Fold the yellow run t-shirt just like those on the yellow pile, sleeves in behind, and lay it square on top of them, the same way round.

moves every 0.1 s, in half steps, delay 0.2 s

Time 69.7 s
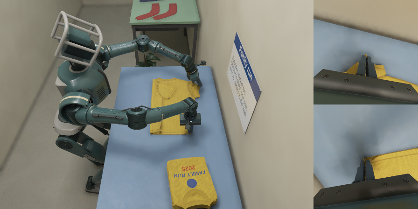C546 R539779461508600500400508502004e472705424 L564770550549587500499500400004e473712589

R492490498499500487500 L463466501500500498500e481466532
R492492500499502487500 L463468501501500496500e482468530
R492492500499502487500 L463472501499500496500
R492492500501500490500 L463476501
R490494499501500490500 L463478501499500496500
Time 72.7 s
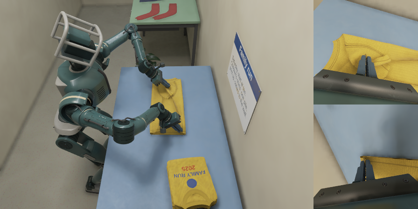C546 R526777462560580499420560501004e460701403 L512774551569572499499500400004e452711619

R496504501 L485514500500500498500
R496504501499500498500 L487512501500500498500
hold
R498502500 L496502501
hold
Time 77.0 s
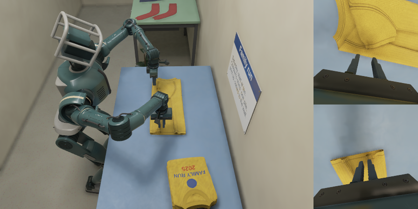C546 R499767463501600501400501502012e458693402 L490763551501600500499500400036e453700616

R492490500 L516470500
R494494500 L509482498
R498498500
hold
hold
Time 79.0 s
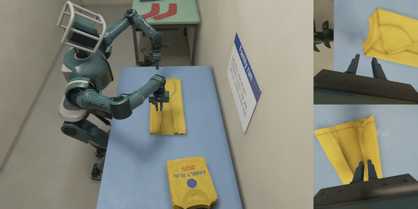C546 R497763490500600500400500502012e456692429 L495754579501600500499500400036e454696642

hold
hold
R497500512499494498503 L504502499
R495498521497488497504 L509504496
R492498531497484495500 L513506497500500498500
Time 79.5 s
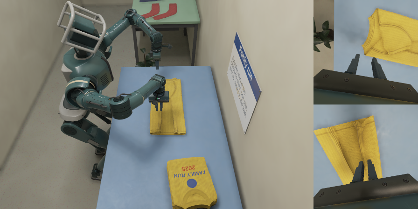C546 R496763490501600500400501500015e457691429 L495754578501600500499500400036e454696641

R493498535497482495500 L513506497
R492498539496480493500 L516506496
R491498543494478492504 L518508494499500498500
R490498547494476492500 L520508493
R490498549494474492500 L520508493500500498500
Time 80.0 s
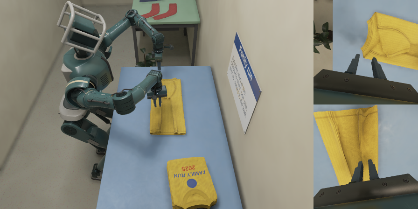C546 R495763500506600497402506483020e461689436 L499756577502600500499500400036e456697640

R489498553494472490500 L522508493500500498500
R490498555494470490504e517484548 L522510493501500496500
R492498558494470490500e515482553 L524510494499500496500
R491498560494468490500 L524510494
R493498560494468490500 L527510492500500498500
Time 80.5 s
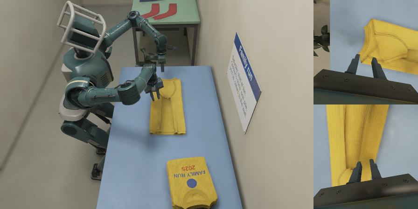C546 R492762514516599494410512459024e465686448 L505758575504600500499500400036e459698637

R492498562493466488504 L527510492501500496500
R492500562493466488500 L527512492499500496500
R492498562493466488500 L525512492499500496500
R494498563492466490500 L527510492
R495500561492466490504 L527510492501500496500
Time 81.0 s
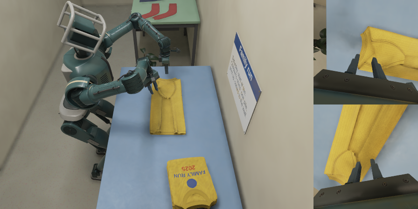C546 R490762530528596494428517433028e469684463 L511761573507600500499500400036e462699633

R497500561492466490500 L527512492
R497500561495466488500 L527512492499500498500
R497498559495468488500 L527510492499500498500e510500484
R498500557492468490500 L525510492499500496500
R499502553490470491500 L525508492501500496500
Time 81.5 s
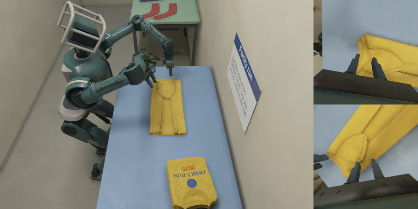C546 R489762546538592498453518413032e470684477 L518764571509600500499500400036e465701629

R499506551487470493503e492500556 L524510494
R500510548487472493500 L522510493500500498500
R501514546487474493500 L520510493499500496500
R500518541489478495500 L520508495
R500518539489478495500 L518508494
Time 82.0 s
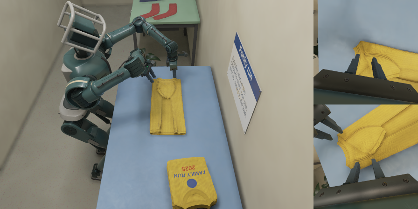C546 R489763559545589499478510403035e468685491 L524766569512599500499500400036e468702625

R501516535489480495500 L518506494500500498500
R502514532491482496500 L516506494
R502512525493484496500 L513506497
R501512521495486497500 L509504498500500498500
R501508513 L507502498
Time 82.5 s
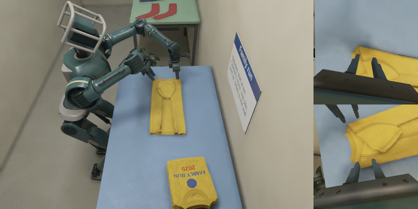C546 R489767568549587499494502400035e467688500 L529768568513599500498500400036e469703622

R501502504
hold
hold
R500504500 L500504502
R500510500 L500512500
R502516500 L500518500
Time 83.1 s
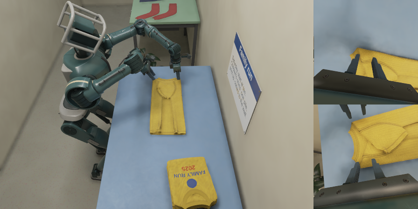C546 R489769570550587499499500400035e466689502 L530768568514599500498500400036e470704621

R502518500 L500522500
R502520500 L500524500
R502522500e508522502 L500524498
R502522499e511528499 L502522499498500500500
R502520499500500498500e511528499 L502522500
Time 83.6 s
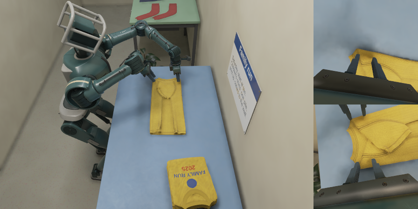C546 R489774570550587499499500400035e467692503 L530774568514599500498500400036e471707621

R502516499 L500520500
R500514500 L500514500
R500508500500500500497 L500508498
L500502500500500500497
L500500500500500500509
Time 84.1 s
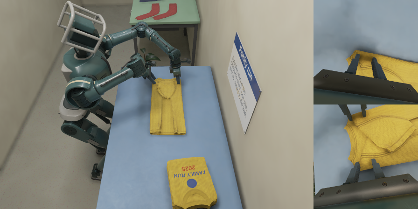C546 R490778570550586499498500400032e469697503 L530778568514599499498499400036e471709621

L500500500500500500490
hold
L500500500500500500504
R500500500500500500503
hold
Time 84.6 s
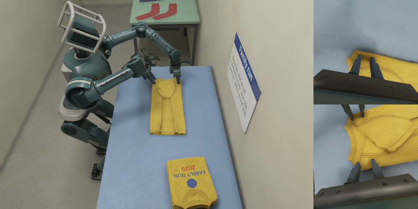C546 R490777570550586499498500400032e469697503 L530779568514599499498500400026e471709621

hold
R500500500500500500497
hold
hold
R502502500 L500504500
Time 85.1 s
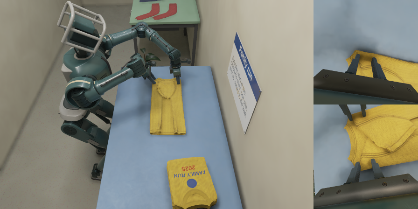C546 R490777570550586499498500400032e469697503 L530779568514599499498500400035e471709621

R502504500 L500506500
R504506501 L502508500
R504506499500500500503 L502508500
R504506499 L500508500
R504506499 L500508500
R504506501500500500497 L502508500
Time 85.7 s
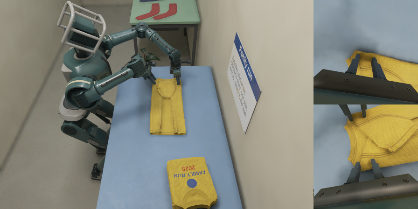C546 R490778570550586499499500400033e469697503 L530780568514599499498499400035e471710621

R502506500 L502510500
R502506500
hold
L502508500
hold
R502506499500500500503
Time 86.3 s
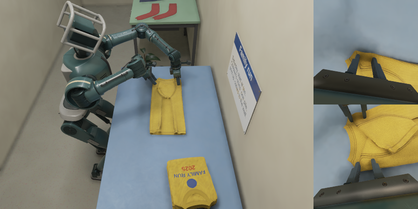C546 R491779570551586499499500400032e469698503 L530781568514599499498499400035e471710621

hold
hold
R500506500500500502500
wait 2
R502506499500500502496 L500508500500500500496
R501506496 L500508498
R501506494500500500492 L501508496502500500492
R501508494 L501508496
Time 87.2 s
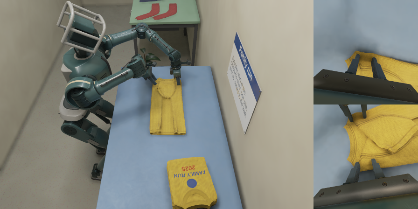C546 R491779570550586499499500400031e469698503 L530781567515599499498499400031e471711621

R501508494500500500496 L501508496500498502496
R502508492 L500508494
R500508492500500502495 L500508494500500500495
R500508492 L500508494
R500508494500500502495 L500510494502500500494
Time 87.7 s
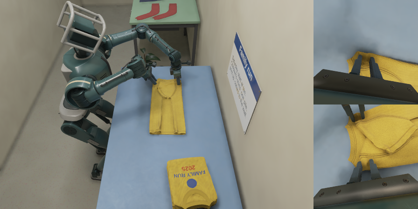C546 R491779568551586500499500400019e469697502 L530781566514599499499499400019e472711620

R501508494 L500508494
R501508494500500502495 L500508494500500502496
R500508492
R500508494500500502497 L501510496500502500497
hold
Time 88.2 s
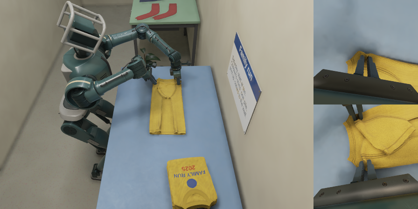C546 R491779567551586499499500400009e470697501 L530781565514599499499499400010e472711619

L499508498
hold
R500510498
R500508498500500502490 L500510500
hold
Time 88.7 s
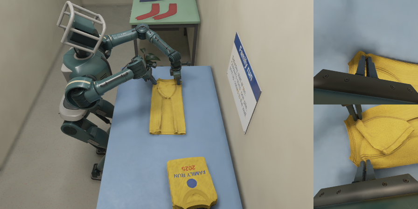C546 R491779566551586499498500400006e470697501 L530781564515599499499499400006e472711619

hold
hold
R500510498
hold
L500508500
R500508498
L500510500
hold
hold
hold
hold
L500508500
R500510498
L500510500
hold
hold
R500508500
hold
hold
R500510498
L500508500
hold
R500508498 L500510500
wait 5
R500510498
hold
L500508500
hold
L500510500
R500508500
hold
hold
R500510498
hold
hold
hold
R500508498
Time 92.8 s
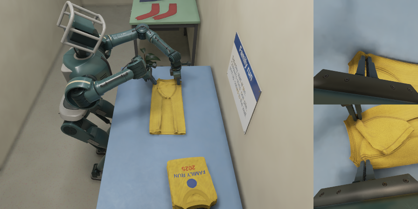C546 R492779566551586499498500400004e470697501 L530781564514599499499499400006e472711619

hold
hold
hold
L500508500
R500510500
L500510500
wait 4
R499504496 L499504496501500502500
R500500492 L500500492
R499496487 L499496487
R500490485 L500490485
R500486485 L500486485
R500482484 L500482484500500500495
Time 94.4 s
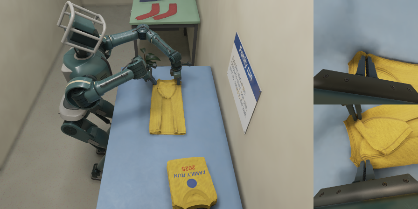C546 R491779565550587499499500400004e470696498 L530780563513599500499500400005e473710617

R498482483 L500482484
R499480481 L501480482
R499480481 L499480479
R499478479 L499478479
R500476477 L500476477
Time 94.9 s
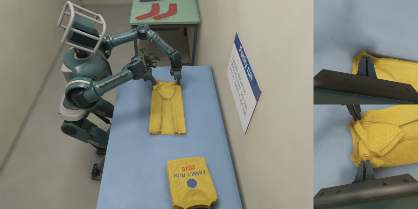C546 R491774560550587499499500400004e470692493 L530775558513599500499500400002e474708614

R499474473 L501472473
R499470471502500500500 L500470469502500500500
R500468469 L500468469
R500468469502500500500 L498468467504500501500
R498468467502500500500 L500468467
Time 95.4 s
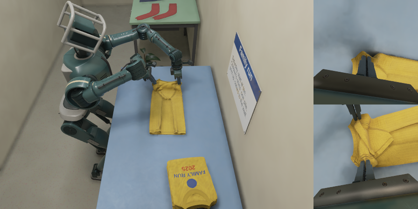C546 R491768554550586500499501400004e470688487 L530769552513599500499501400002e475706609

R498468467 L500468467502500499500e502478468
R500468467502500500500 L500468469502500499500
R498470468504500501500 L498468467
R498468468 L500470467504500501500
R500468469502500500500 L500468467
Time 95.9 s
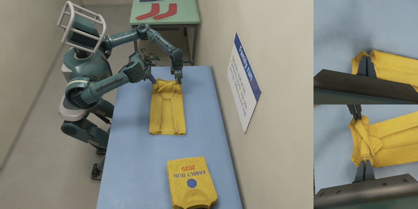C546 R491758545550587502499503400004e468681473 L530760543513599503499503400002e476701599

R500468467502500500500 L498466467502500499500
R498468467504500501500 L498468468502500499500
R498470467 L500472469504500499500
R500474469504502499500 L500476469504500501500
R500478469 L500478467504500501500
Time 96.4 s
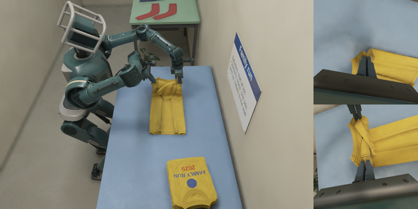C546 R491750536550587505499506400004e465678462 L530751535514599506499506400002e476697589

R500486469504500501500 L500484469504500499500
R499492471 L499490471
R499494473504500501500 L499496473502500499500
R499496473e486496467 L499498471504500501500
R499496473504500499500 L501498471
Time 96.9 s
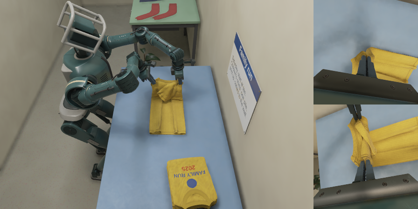C546 R490746529550587507499509400004e462678452 L529747526514599509499509400002e475697579

R499498473 L501498473504500499500
R499498473504500501500 L500498475
R499498473 L499498473502500499500
R500498475504500501500 L500498475502500500500
R500500477 L500500477504500501500
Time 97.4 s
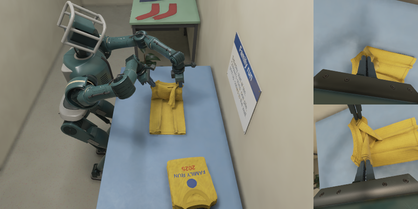C546 R490745521550586510499512401004e458678443 L529746519514598512499512401002e473698569

R500500485 L500500485
hold
hold
hold
hold
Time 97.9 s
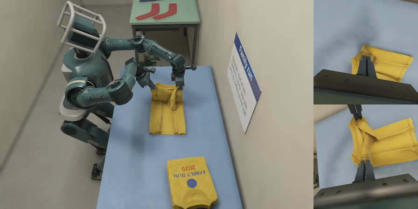C546 R490744518549586511499513401004e457679439 L529746515513598514499514401002e471699563

hold
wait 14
R500500502 L501500502 B500498500
R499500506 L500500506 B500497500
R500500508 L500500508 B500496500
R501500511 L499500510 B500495500
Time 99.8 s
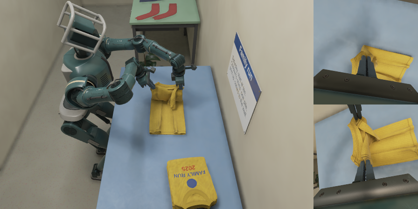C546 R490744518550586511499513401004e457679439 L529746515513598514499514401002e472699563

R501500513 L501500513 B500494500
R499500512502500499500 L501500513e500486516 B500493500
R500500516 L500500516e503488519 B500492500
R499500518 L499498518 B500491500
R501500521 L501500521 B500490500
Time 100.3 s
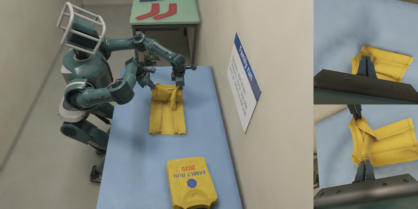C546 R490745518550586512499514401004e459679439 L529746516513598514499514401002e472697565

R500500523 L501500521 B500489500
R500498523 L500500523 B500488500
R500500525 L500500525 B500487500
R499500527 L501500529 B500486500
R501500529 L501500529 B500485500
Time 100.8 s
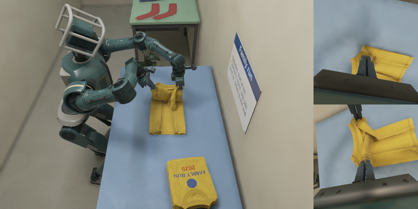C546 R490744518550586512499514401004e461678439 L529746516513598514499514401002e474696566

R500500531 L501500529 B500485500
R500500531 L500498531 B500484500
R498500532e505492536 L500498533 B500484500
R500500533 L500500533 B500483500
R500500533 L500500533 B500483500
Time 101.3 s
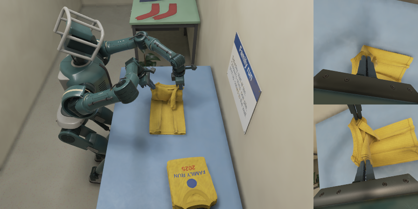C546 R490745518550586512499514401004e463678439 L529746516513598513499514401002e475695566

R500500533 L501500535 B500483500
R499500535500500500500 L499500535e496490532 B500482500
R501500535 L499500535 B500482501
R501500535 L501498535 B500482501
R499500535 L501500535 B500482500
